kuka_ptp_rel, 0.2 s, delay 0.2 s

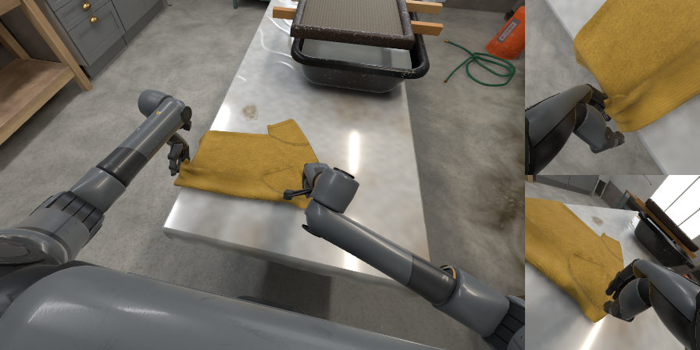R joints 21 37 -61 117 2 -74 65, 476 -43 804, 1 0 -100, 99 16 0, 11, tips 17 33 123, 25 60 125, 6 60 125, -14 61 121. L joints 21 39 -18 77 45 -96 14, 491 378 757, -70 -2 -71, -71 -2 70, 34, tips 17 -21 124, 26 -73 125, 6 -71 125, -14 -67 121. Torso joints 661. Base. Head 12 57. Camera 119 15 1402, 53 11 -84, 21 -98 0

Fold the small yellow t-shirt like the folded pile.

R: GRIP(10.8)
L: GRIP(31.8)
